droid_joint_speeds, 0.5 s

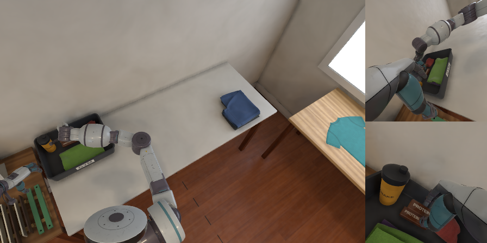R joints 124 16 -82 73 51 -76 61, 968 58 98, 6 -1 -100, 100 -3 6, 31, tips 21 31 153, 30 82 155, 5 83 154. L joints 149 74 -92 111 110 -61 -11, 686 296 262, 9 -9 -99, -65 75 -13, 94, tips 21 -1 154, 30 -115 155, 6 -115 155. Torso joints 274. Base. Camera -53 -61 1546, 41 -36 -84, -56 -82 8

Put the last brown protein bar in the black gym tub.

[-0.05, 0.00, -0.05, -0.01, -0.04, 0.07, 0.05, 0.86, 0.000, 0.000, 0.000, 0.000, 0.000, 0.000, 0.000, 0.000, 0.000, 0.00, 0.00, 0.00, 0.00, 0.00, 0.00, 0.00, 0.21, 0.000, 0.000, 0.000, 0.000, 0.000, 0.000, 0.000, 0.000, 0.000, -0.001, 0.000, 0.000, 0.000]
